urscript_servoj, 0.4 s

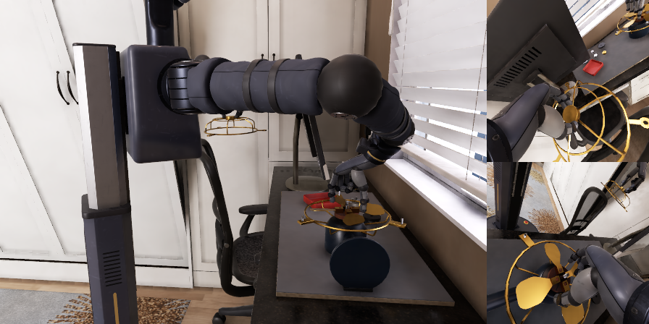R joints 93 67 -110 98 128 -66 -89, 465 -289 149, 0 0 -100, -26 96 0, 50, tips 15 2 125, 15 91 126, 6 44 74, -9 40 66, -21 39 59. L joints 90 99 -71 135 97 -66 9, 404 321 325, 0 0 -100, -87 49 1, 33, tips 15 -23 124, 23 -71 125, 7 -72 125, -10 -43 56, -22 -42 51. Torso joints 712. Base. Camera -117 -932 454, 41 89 -23, 91 -42 -2
servoj([1.6314, 1.1737, -1.9267, 1.7165, 2.2284, -1.1473, -1.5520]) # right
rq_move(122) # right
set_thumb([0.015, 0.002, 0.125]) # right
set_index([0.015, 0.091, 0.126]) # right
set_middle([0.006, 0.044, 0.074]) # right
set_ring([-0.009, 0.040, 0.066]) # right
set_little([-0.021, 0.039, 0.059]) # right
servoj([1.5654, 1.7215, -1.2368, 2.3517, 1.6991, -1.1473, 0.1493]) # left
rq_move(167) # left
set_thumb([0.015, -0.023, 0.124]) # left
set_index([0.023, -0.071, 0.125]) # left
set_middle([0.007, -0.072, 0.125]) # left
set_ring([-0.010, -0.043, 0.056]) # left
set_little([-0.022, -0.042, 0.051]) # left
set_torso([0.712])
set_base([0.000, 0.000, 0.0000])

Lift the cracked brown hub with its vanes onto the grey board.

servoj([1.5863, 1.1445, -1.9383, 1.6807, 2.2279, -1.1303, -1.6166]) # right
set_index([0.015, 0.092, 0.126]) # right
set_little([-0.021, 0.039, 0.060]) # right
servoj([1.5664, 1.7218, -1.2353, 2.3533, 1.6996, -1.1486, 0.1509]) # left
rq_move(207) # left
set_thumb([0.019, -0.043, 0.119]) # left
set_index([0.024, -0.063, 0.123]) # left
set_middle([0.005, -0.062, 0.122]) # left
set_little([-0.021, -0.042, 0.051]) # left
set_base([0.000, 0.000, -0.0003])
